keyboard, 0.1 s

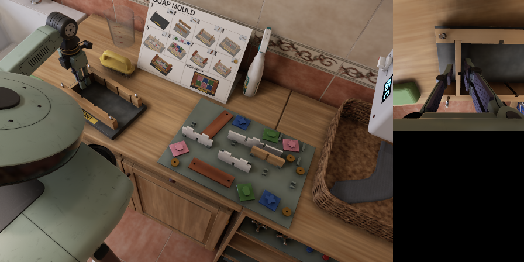R -383 848 796, 0 100 0, 82 0 -57, 24. Base. Camera 911, 6 82 57, 100 -7 0

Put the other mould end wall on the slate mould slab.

> d2 r10 s1 x9
